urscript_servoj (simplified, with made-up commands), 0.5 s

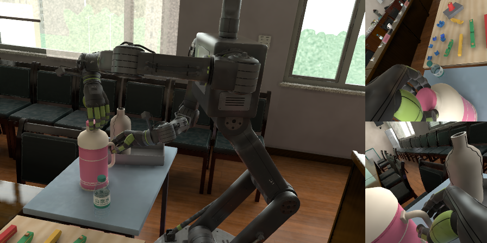R joints 4 13 -61 109 -56 -92 149, 404 -61 119, 81 25 -53, 30 -95 1, 20, tips 16 30 123, 21 64 125, 4 66 124, -13 66 122, -28 69 109. L joints 92 -10 -105 57 94 -115 170, 473 -4 245, 0 1 -100, 27 -96 -1, 39, tips 16 -18 124, 22 -72 125, 4 -73 126, -12 -66 122, -27 -68 109. Torso joints 410. Base. Camera 361 1035 670, -19 -91 -36, -98 17 8
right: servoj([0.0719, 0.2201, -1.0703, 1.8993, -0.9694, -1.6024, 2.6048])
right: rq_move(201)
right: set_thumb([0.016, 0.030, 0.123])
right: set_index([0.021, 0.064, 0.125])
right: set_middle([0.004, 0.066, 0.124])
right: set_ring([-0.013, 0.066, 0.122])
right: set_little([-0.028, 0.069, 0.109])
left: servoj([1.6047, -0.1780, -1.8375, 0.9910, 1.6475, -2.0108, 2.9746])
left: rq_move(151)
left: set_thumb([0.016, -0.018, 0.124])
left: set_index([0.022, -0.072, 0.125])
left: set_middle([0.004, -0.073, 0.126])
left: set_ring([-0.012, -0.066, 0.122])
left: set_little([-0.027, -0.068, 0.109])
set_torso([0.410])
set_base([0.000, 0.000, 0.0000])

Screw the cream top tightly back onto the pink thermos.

right: servoj([0.0731, 0.2193, -1.0699, 1.9088, -0.9688, -1.6081, 2.5950])
right: rq_move(191)
right: set_thumb([0.015, 0.026, 0.124])
right: set_index([0.021, 0.066, 0.125])
right: set_middle([0.004, 0.066, 0.126])
left: servoj([1.5894, -0.0400, -1.7645, 1.4050, 1.2686, -1.9359, 2.5473])
left: rq_move(191)
left: set_thumb([0.014, -0.034, 0.121])
left: set_index([0.021, -0.064, 0.123])
left: set_middle([0.004, -0.067, 0.124])
set_torso([0.407])
